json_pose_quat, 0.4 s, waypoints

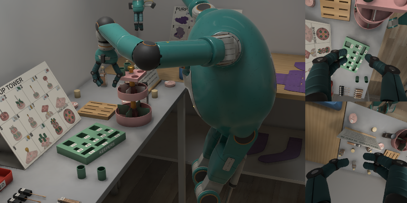R 342 -335 307, -1 0 -100, 5 100 0, 30, tips 0 -24 130, 12 23 131, -12 23 131. L 470 149 234, 6 -6 -100, -95 30 -7, 42, tips 0 30 146, 12 -29 147, -12 -29 147. Base. Camera 293 1791 914, 0 -91 -42, -100 2 -4
{"right": {"position": [0.342, -0.335, 0.307], "rotation": [0.004, -0.025, -1.000, 0.001], "gripper": 0.030, "thumb": [0.000, -0.024, 0.130], "index": [0.012, 0.023, 0.131], "middle": [-0.012, 0.023, 0.131]}, "left": {"position": [0.470, 0.149, 0.234], "rotation": [0.007, -0.590, 0.806, -0.040], "gripper": 0.042, "thumb": [0.000, 0.030, 0.146], "index": [0.012, -0.029, 0.147], "middle": [-0.012, -0.029, 0.147]}, "base": [0.000, 0.000, 0.000]}

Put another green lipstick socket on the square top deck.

{"right": {"gripper": 0.029, "index": [0.012, 0.022, 0.131]}, "left": {"position": [0.490, 0.243, 0.172], "rotation": [0.013, -0.776, 0.630, -0.018], "gripper": 0.043, "index": [0.012, -0.030, 0.147]}}
